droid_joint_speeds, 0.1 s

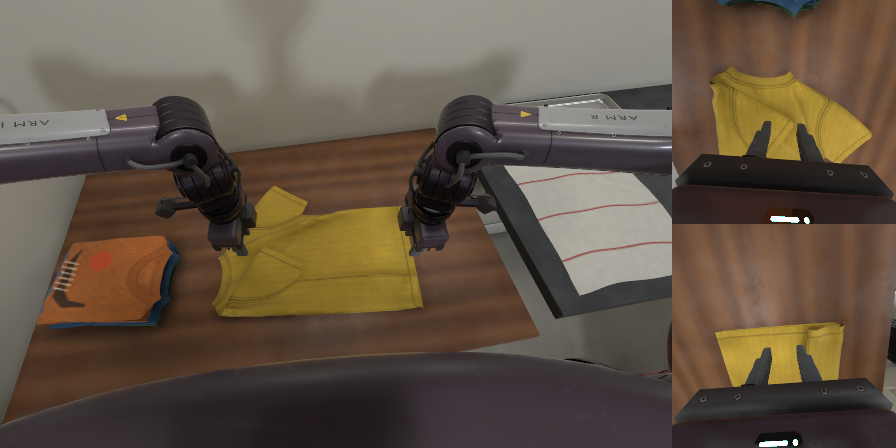R joints 93 50 -107 118 -75 -7 69, 404 -187 88, 4 0 -100, -100 2 -4, 35. L joints 98 40 -112 111 -72 -2 69, 433 159 88, 3 1 -100, 100 -2 3, 36. Torso joints 735. Base. Camera 124 -6 631, 52 -4 -85, -8 -100 0

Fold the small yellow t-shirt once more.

[0.22, -0.22, -0.34, -0.34, 0.26, 0.17, -0.14, 0.68, -0.08, -0.27, 0.01, -0.63, 0.08, 0.27, -0.32, 0.67, 0.013, 0.000, 0.000, 0.00]
